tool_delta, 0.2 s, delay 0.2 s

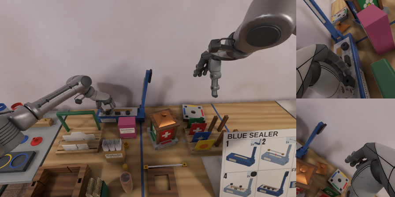R 191 260 388, 0 100 0, -10 0 100, 104, tips 9 -10 133, 25 112 135, 7 113 135, -11 113 131. L -245 586 567, -2 100 0, -97 -2 -26, 21, tips 16 -34 135, 25 -73 135, 7 -69 136, -11 -43 71. Base. Head -6 40. Camera 669, 0 65 76, 100 0 0

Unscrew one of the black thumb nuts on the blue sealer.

R501500499500500500500 L503500500501501404482t501483493i498513497m499510495r500500495 B500500499
